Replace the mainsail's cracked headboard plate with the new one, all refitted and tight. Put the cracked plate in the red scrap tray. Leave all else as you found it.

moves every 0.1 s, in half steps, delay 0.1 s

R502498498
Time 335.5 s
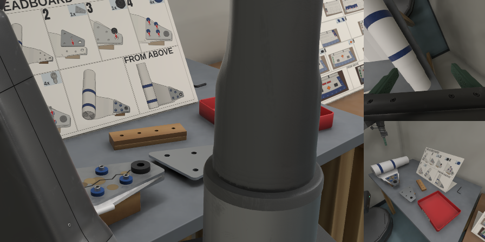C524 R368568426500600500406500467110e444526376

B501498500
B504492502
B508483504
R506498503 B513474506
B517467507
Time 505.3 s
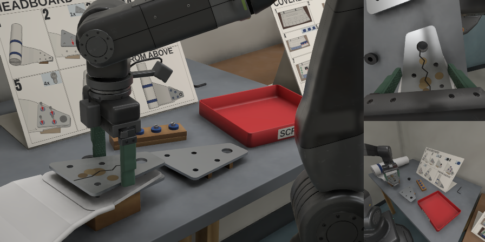C524 R472615459500600500551500414096e552515440

R551464556
R566484572
R572498577
R572502577
R572504577
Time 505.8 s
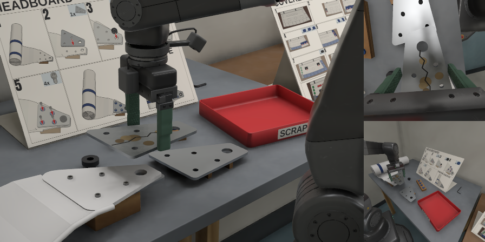C524 R487609476499600499551500414096e563516438

R570504577
R570506577
R572504577
R572504577
R570504577
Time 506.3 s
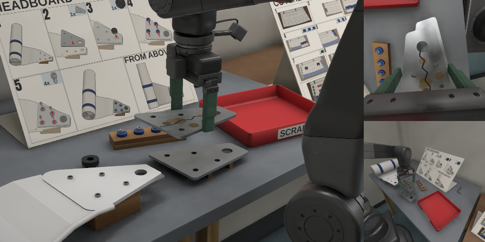C524 R506610497499600499551500414096e564516434

R570504577
R572504577
R571504579
R569506579
R570506577
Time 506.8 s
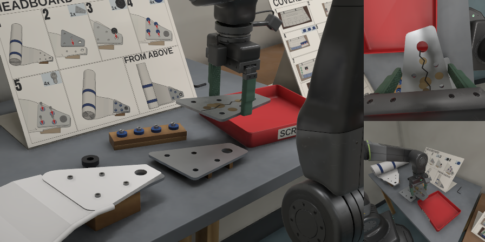C524 R524612518499600499551500414096e557515439

R572504577
R572504577
R568506576
R566510572
R552518558
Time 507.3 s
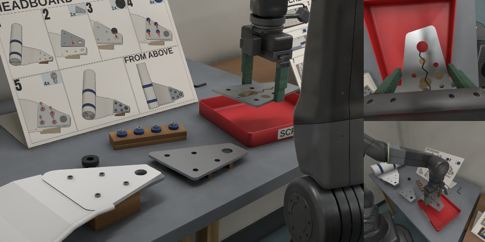C524 R543613538499600499551500414096e552516453

R531528535
R512526514
R504512503
hold
hold
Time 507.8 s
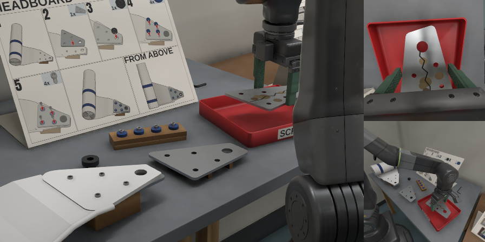C524 R549619545500600500551500414096e551518463

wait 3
R496500497
hold
R498498498
hold
hold
R506516499
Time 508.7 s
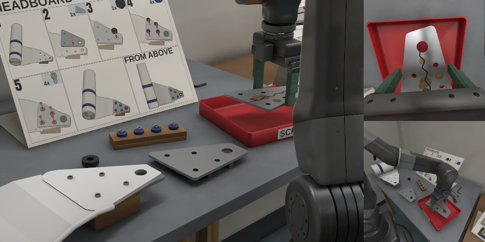C524 R548619545500600500551500414096e551518463

R512536500
R510550499
R506550499
R502540498
R500524498
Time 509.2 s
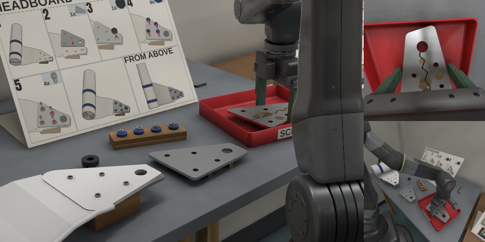C524 R550630545499600499551500414096e550519468

R500510498
hold
hold
R498498498500500500514
hold
R500498498
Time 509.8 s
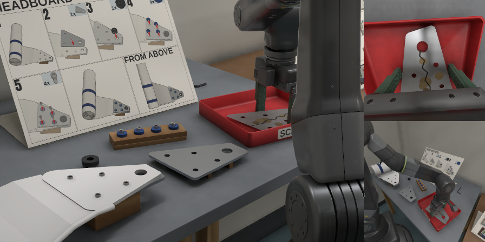C524 R550632545500600499551500414098e550520470

hold
R500496498
R500476498
R498450498
R492426489
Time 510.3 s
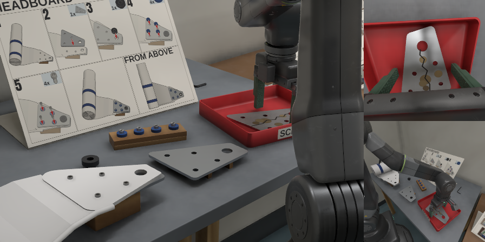C524 R550629545500600500551500414110e550519469

R481416475
R461436450
R440466425
R430490413500500500500
R426502411
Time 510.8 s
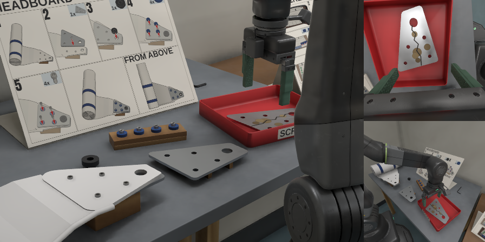C524 R540613532500600500551500414110e552516451

R426506411
R428506409
R428508409
R428510411
R429514415
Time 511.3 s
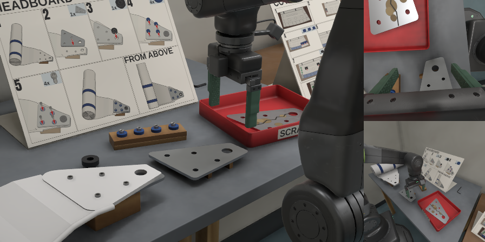C524 R521615508500600500551500414110e559515435

R438520424
R460530452
R481536479
R493526495
hold
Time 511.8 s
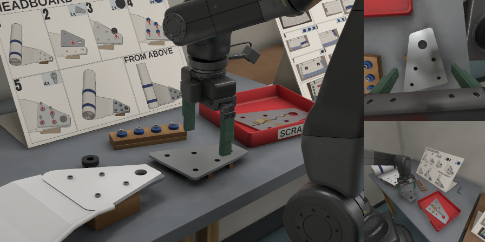C524 R510622494500600500551500414110e563516435

hold
R500500500
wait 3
R502502502
hold
R500500500
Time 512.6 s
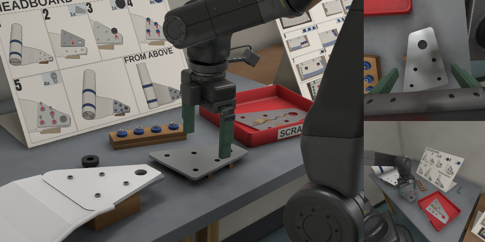C524 R510622495500600500551500414110e562516435

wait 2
R498518500500502500500
R498536500
R498536500
R500524500
R500514500
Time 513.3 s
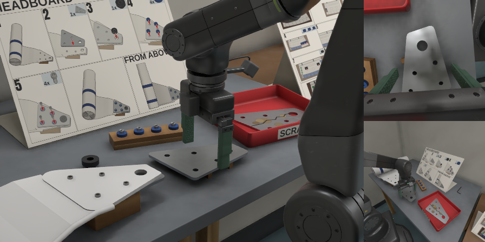C524 R510628494500600500550500413110e559515438

hold
hold
hold
R500498500500500500493
hold
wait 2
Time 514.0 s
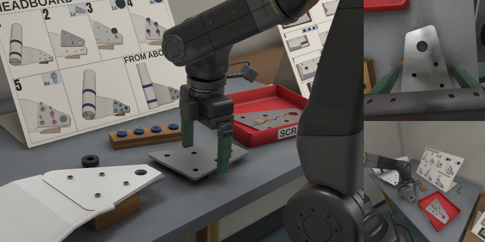C524 R510630494500600500550500413110e558515438

R500500500500500500493
hold
R500500500500500500493
hold
hold
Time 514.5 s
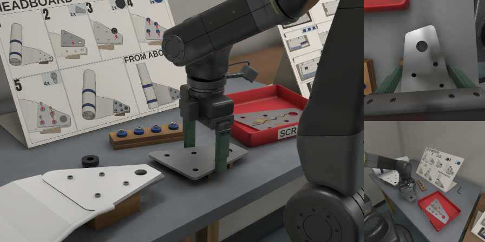C524 R510630494500600500550500413097e558515438

hold
R500494500
R500482500
R502460500
R502438498
R489424490
R469422473
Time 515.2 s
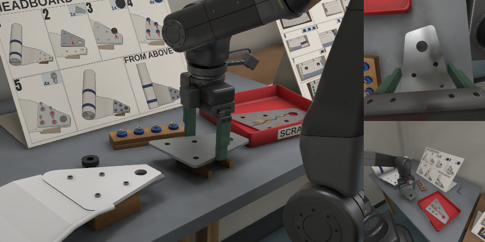C524 R510622494500600500550500413097e563516435

R450440454
R434468440
R425490433
R421500430
R421504430
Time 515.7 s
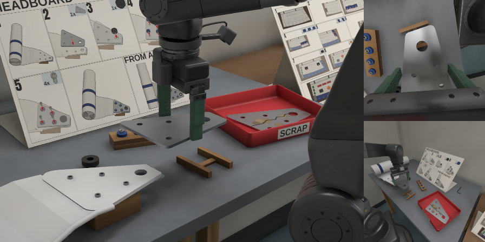C524 R496609481500600501550500413096e568516435

R421504430
R423508430
R427514433
R443524447
R468534471
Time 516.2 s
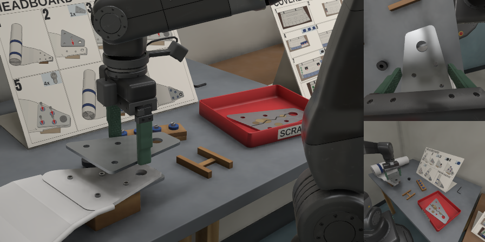C524 R476611463500600500550500413096e557515439

R489530490
R498516500
hold
hold
R502498500
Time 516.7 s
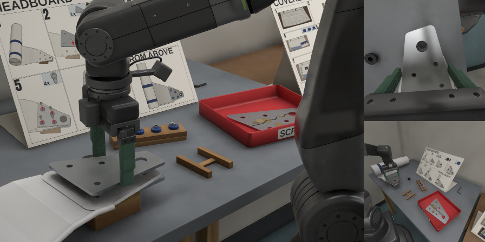C524 R471616459500600500550500413096e551515440

hold
R502498500
R504498501
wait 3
R498510500
R496520499
R498520500
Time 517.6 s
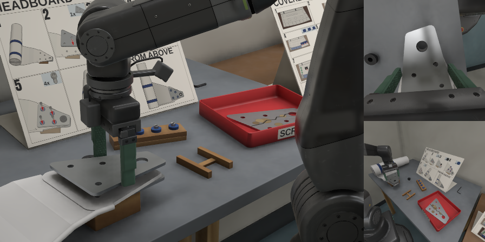C524 R472617459500600500550500413096e551515440

R500514500
hold
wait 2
R502500500500500500514
hold
hold
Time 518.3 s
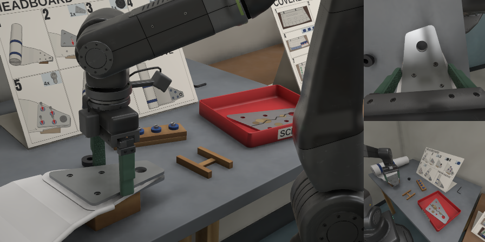C524 R471621459500600500550500413096e549516440

hold
hold
R500500502
R500488502
R500466502
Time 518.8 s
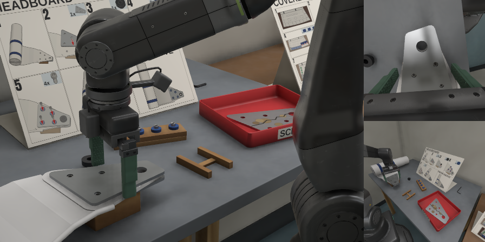C524 R471621459500600500550500413110e549516440

R493458523
R480466558
R467482586
R462494598
R461502600
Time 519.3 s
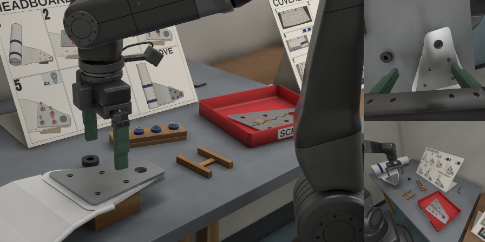C524 R467613469500600500550500413110e546516441

R464506594
R473510577
R482514552
R490514527
hold
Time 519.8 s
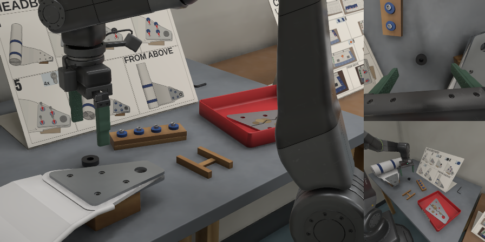C524 R458615491500600499550499413110e531519449

hold
hold
hold
R502520498500498500460
R502542498500498500460
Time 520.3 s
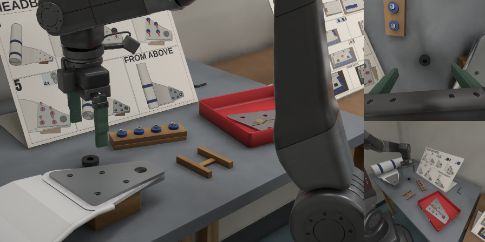C524 R457616492500600500550500413110e530519449

R502552498500500500460
R502552500
R502544500502500502460
R502532500500500502466
R502514498
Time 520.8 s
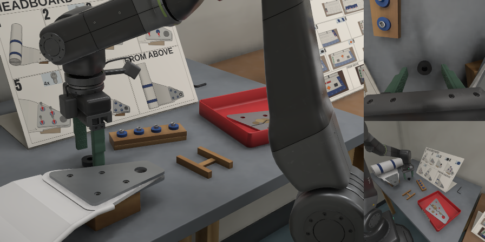C524 R457629492500600500550500414062e524521451

R502504498500500500500
hold
R502498500
R502498500500500500460
R502498500500500500460
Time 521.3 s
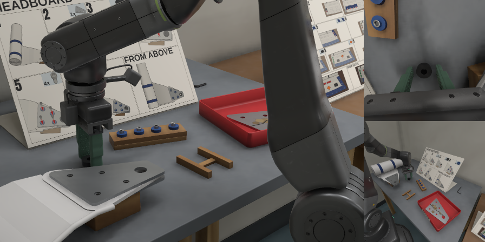C524 R457631492500600500550500414046e523521451

R502498500500500500469
hold
R502496500
R500474500
R502448498
R507424495
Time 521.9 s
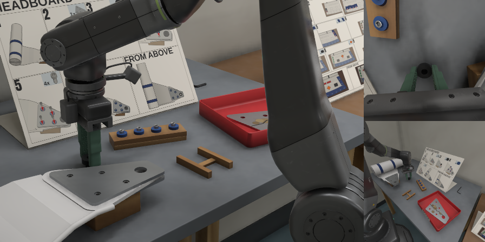C524 R457628492500600500550500414030e524521451

R512414488
R531424468
R550446447
R562472432
R567490427
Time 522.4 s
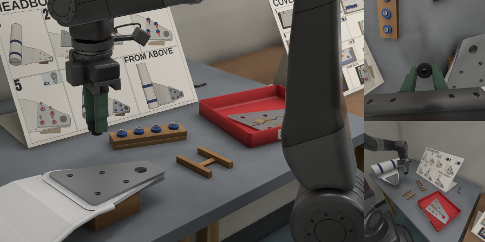C524 R464610485500600500550500414030e540517445

R567498427
R565502431
R550508445
R533512464
R517508482
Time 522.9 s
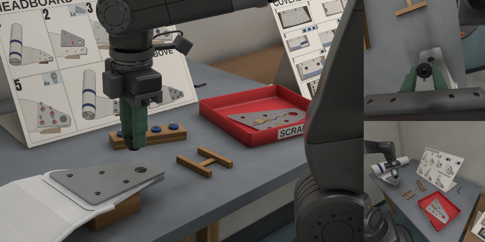C524 R480609467499600501550501414030e561515439

hold
hold
hold
hold
R500514500
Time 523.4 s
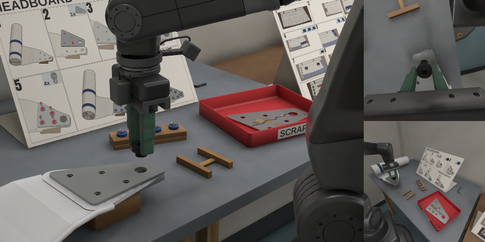C524 R483610465500600500550500414030e564516439

R498528500
R498530500
R500524500
R500518500
R500512500
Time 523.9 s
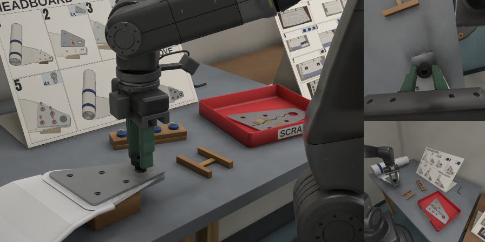C524 R482616465500600500550500414030e561515439

hold
hold
R500500502
hold
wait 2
R502502500
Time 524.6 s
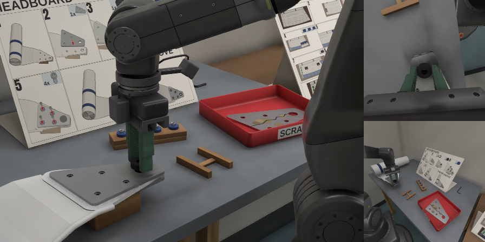C524 R482618465500600500550500414030e559515439

R502506500
R500508500
R500508500
R502506500
R502506500
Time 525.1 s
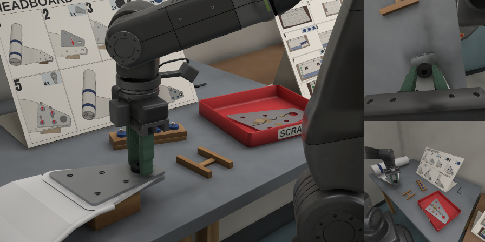C524 R482619465500600500550500414030e559515439

R502510500
R502512500
hold
R502514500
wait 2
R500508500
R500504500
R500500500
R500498500
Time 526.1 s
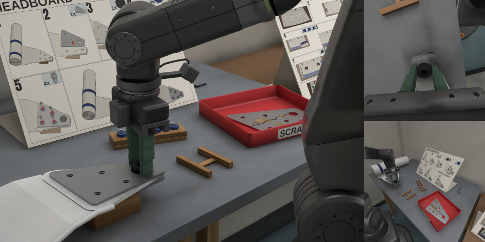C524 R482619465500600500550500414030e558515439

R500496500
R500494500
hold
hold
hold
R500500500
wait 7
R500500500500500500510
R500500500500500500509
hold
hold
R502494502
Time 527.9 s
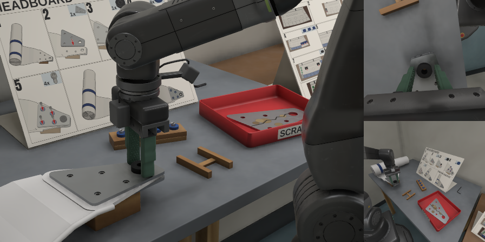C524 R482619465500600500550501414040e559515439

R501476506
R498460516
R489464547500506500500
R482478580500510500500
R480490598500510500500
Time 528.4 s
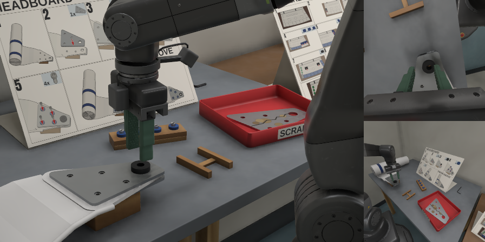C524 R481613470499600500549501413039e559515439

R479494602500510500500
R479496604500512500500
R477498606500512500500
R477500606502512500500
R480504600502510498500
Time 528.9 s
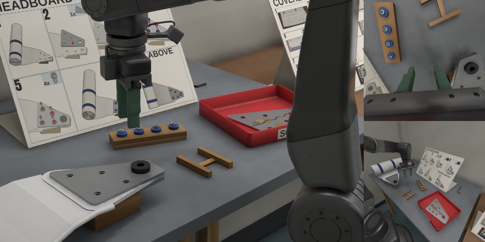C524 R475611497499600499540499408039e543516446

R483520587502510498500
R486538567502508500500
R493542535
R499538510
R502520498
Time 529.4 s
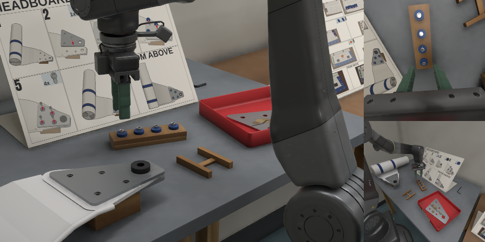C524 R470618517500600499532500405039e530520458

R502506498
hold
hold
R500518498500500500491
R498534498
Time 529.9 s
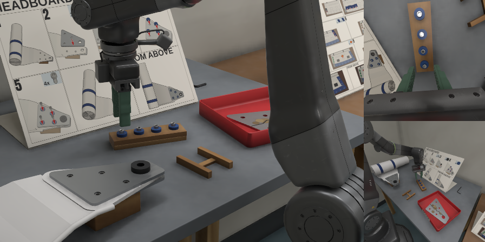C524 R470621517500600500533500405039e529521458

R498536500
R500526500
hold
R502502498
hold
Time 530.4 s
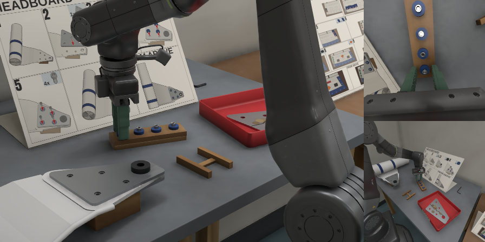C524 R470628517500600500533500405030e525522460

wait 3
R502500500500500500485
hold
hold
R502498498
hold
hold
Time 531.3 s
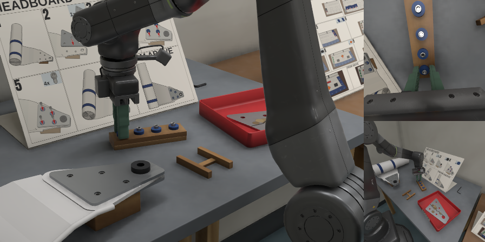C524 R470628517500600500533500405020e525522460

R500486500
R500466500500500500493
R499442492500490500504
R497424477500474500500
R490428456500448500500
R483450435500420500500
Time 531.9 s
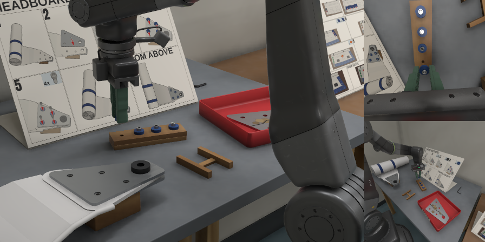C524 R469617515500600500541500409020e530520456

R479472422500402500500
R479484420500396500500
R479490420498396500500
R477492420498396500500
R477494420498398502500
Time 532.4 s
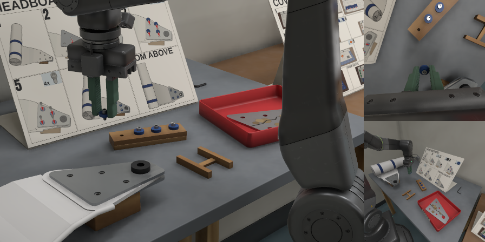C524 R464609495500600501596500474020e536518448

R479492420498398502500
R479492420500396500500
R479492420500396500500
R479496422498400500500
R480500426498404502500
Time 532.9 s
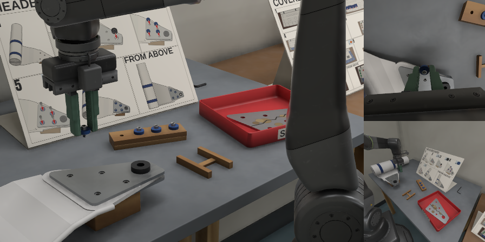C524 R458607473500600501576499565020e539517442

R484508441498424502500
R493522465500456500500
R498524486500480500500
hold
hold
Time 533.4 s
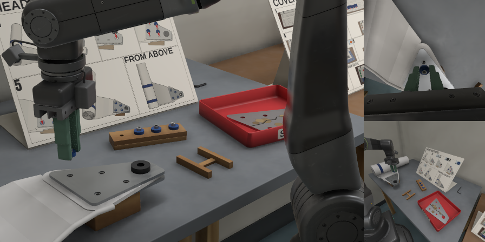C524 R454611460500600500528499596020e538517440

R502500502
hold
R500508500
R500524500
R500532502
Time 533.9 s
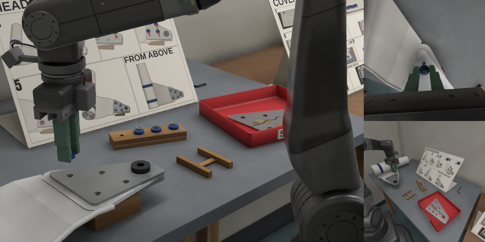C524 R454612460500600500528500596020e537517440

R500528502
R500520500
R502516500
R502512500
hold
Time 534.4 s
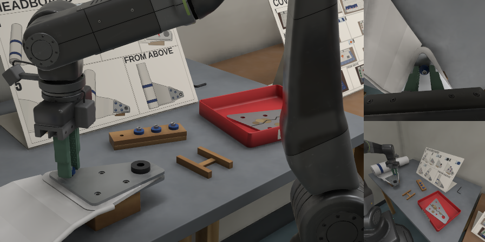C524 R454619460500600500528500596020e534518440

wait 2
R502498502
R501498504
R499500504
R498500500
hold
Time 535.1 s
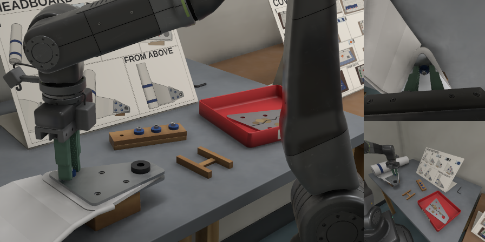C524 R454619460500600500528500596020e533518441

R498500498
R500500498
R502498498
R504498501
R506500503
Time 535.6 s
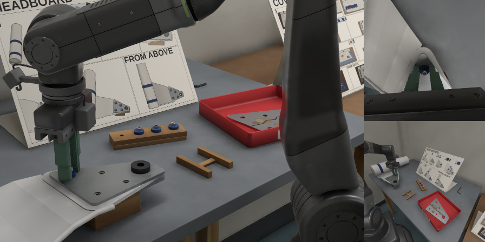C524 R454619460500600500528500596020e534518440

R503500505
R501498504
R499498504
R498500502
hold
